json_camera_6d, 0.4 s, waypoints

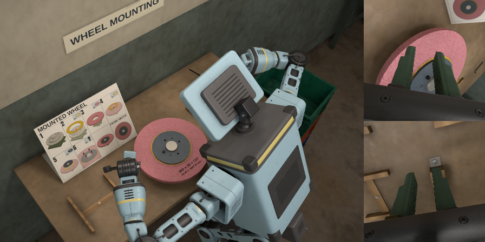R 236 -156 2124, -6 59 80, -65 -63 42, 22. L -218 175 1758, -7 -1 100, 9 -100 0, 25. Base. Camera 1733, 6 -58 -81
{"right": {"position": [0.236, -0.156, 2.124], "rotation": [-0.754, 0.501, -0.425, -0.654, -0.631, 0.417], "gripper": 0.022}, "left": {"position": [-0.218, 0.175, 1.758], "rotation": [-0.994, -0.085, -0.070, 0.085, -0.996, -0.003], "gripper": 0.025}, "base": [0.000, 0.000, 0.000]}

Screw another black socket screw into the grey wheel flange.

{"right": {"position": [0.305, -0.208, 2.193], "rotation": [-0.754, 0.505, -0.419, -0.654, -0.637, 0.409], "gripper": 0.022}, "left": {"position": [-0.218, 0.175, 1.757], "rotation": [-0.994, -0.085, -0.071, 0.086, -0.996, -0.002], "gripper": 0.025}, "base": [0.000, 0.000, 0.000]}
